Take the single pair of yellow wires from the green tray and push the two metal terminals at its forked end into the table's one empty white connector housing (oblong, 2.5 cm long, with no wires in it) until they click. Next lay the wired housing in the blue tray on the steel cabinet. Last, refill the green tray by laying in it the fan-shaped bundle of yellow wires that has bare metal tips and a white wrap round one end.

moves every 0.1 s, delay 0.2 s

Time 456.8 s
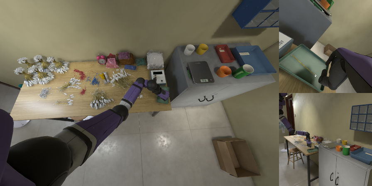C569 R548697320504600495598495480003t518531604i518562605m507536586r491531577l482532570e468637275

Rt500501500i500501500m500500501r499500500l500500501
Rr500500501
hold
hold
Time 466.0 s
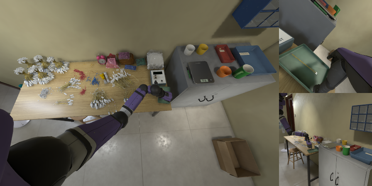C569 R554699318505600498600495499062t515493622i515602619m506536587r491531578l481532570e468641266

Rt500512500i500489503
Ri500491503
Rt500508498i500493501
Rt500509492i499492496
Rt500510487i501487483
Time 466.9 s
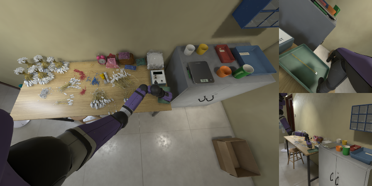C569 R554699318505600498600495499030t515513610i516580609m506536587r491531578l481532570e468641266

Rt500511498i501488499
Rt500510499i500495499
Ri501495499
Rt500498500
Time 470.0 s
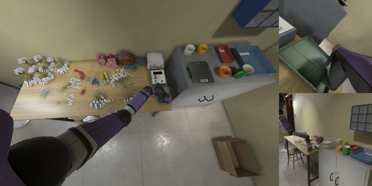C569 R554709318489599497599511498000t518534604i518561604m506537587r491531578l482532570e473638269

R500505500
hold
R500502500
hold
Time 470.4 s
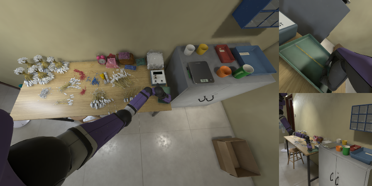C569 R553712319489599497599511498000t518534604i519561604m506537587r491531578l482532570e473638269

R500502499499500500500
hold
R499501500
Ri500502501
hold
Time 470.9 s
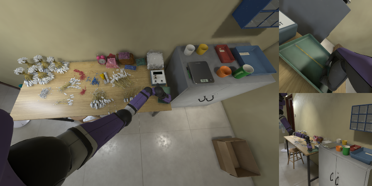C569 R554712319490599496599510498000t518534604i519561604m506537587r491531578l482532570e473638269

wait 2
R500502500t500505500i500496500
hold
Ri500496500
Rt500502500i501496499
Ri501496499
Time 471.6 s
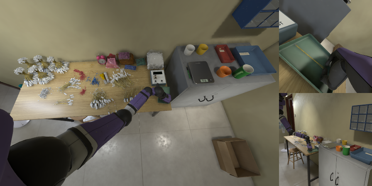C569 R554713319490599496599510498000t518537604i519558603m506536587r491531578l482532570e473638269

Rt500502500
Rt500502501i500498500
Rt500502501
Rt500502501
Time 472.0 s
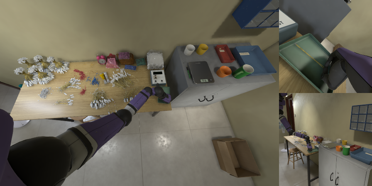C569 R553713319489599496599510498000t518540603i520554602m506536587r491531578l481532570e473638269

Rt500502500
Rt500502500
Rt500498500
Rt501500499i501497498m500499497r500499497l501500498
Rm500498496r500499496l502500497
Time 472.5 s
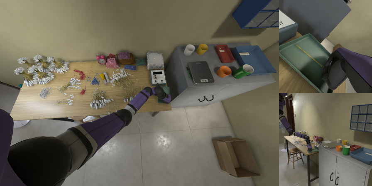C569 R553713319490599496599510498000t517542604i520554603m506536587r491531578l482532570e473638269

Rm500498496r500499496l502499497
Ri500498499m500498496r500499496l501500497
R500500500498500500500m500499496r500499496l501500497
R500499501496500500500r500499496
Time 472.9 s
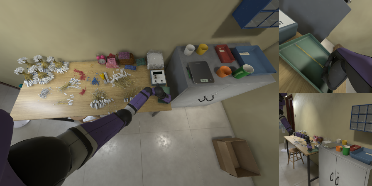C569 R553713319489599496599510498000t518541603i520553602m506535583r491530575l482531567e473638269

R500498502492500500500m500500498r500500497
R500498502489500500500
R500498503486500500500r500500498
R500498502485500500500l501500500
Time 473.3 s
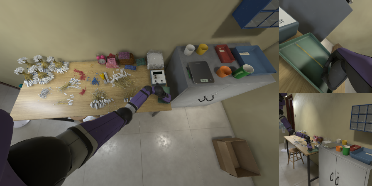C569 R553713318489599491599510497000t518541603i520552602m506534579r492529572l483531564e475636273

R500498502486500501500
R500499501489500501500
R501500502492501500500
R501500502493501500500
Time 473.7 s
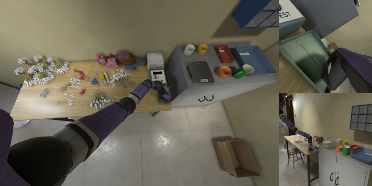C569 R553712318489595472599510495000t518541603i520552602m506534579r492530571l483531563e480626286

R500498501493500500500
hold
R498500498
hold
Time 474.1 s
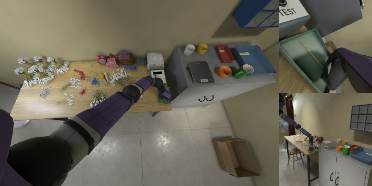C569 R554711319489592462599509494000t518541603i520552602m506534579r492529571l483531563e486613298

hold
hold
hold
R502500501502500500500
